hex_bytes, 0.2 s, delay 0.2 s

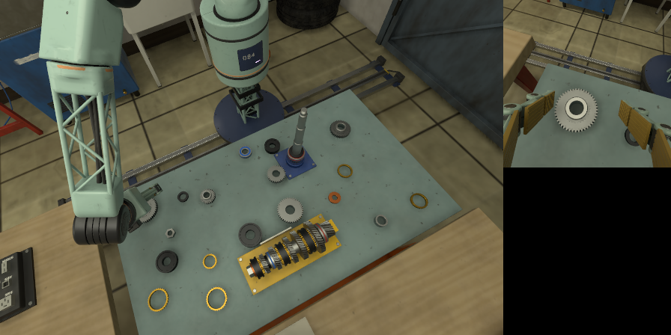R -453 786 266, -29 85 44, 81 -2 58, 126. Camera 1618, -7 90 44, 100 7 0

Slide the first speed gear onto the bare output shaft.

8017E181D800800800481
